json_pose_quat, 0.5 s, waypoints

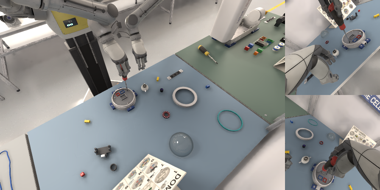R 518 49 202, 1 2 -100, 100 -1 1, 26, tips 15 28 134, 25 69 135, 7 71 135, -11 65 132. L 432 192 93, 0 0 -100, -98 20 0, 42, tips 14 -22 134, 26 -80 135, 7 -80 135, -11 -44 71. Base. Camera 1014 -154 705, -50 31 -81, 57 82 -4
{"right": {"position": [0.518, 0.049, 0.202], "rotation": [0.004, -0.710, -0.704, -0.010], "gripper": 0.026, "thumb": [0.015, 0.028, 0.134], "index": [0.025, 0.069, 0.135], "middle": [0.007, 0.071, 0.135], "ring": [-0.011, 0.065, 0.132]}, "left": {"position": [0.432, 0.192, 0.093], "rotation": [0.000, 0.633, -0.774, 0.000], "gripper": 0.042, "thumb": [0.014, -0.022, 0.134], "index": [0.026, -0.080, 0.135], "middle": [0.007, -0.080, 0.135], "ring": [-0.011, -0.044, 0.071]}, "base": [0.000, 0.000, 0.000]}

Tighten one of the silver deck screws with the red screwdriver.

{"right": {"position": [0.520, 0.049, 0.200], "rotation": [-0.009, -0.975, -0.220, -0.007], "gripper": 0.011, "thumb": [0.008, 0.046, 0.129], "index": [0.024, 0.060, 0.132], "middle": [0.007, 0.065, 0.133]}, "left": {"index": [0.026, -0.079, 0.135], "middle": [0.007, -0.079, 0.135]}}
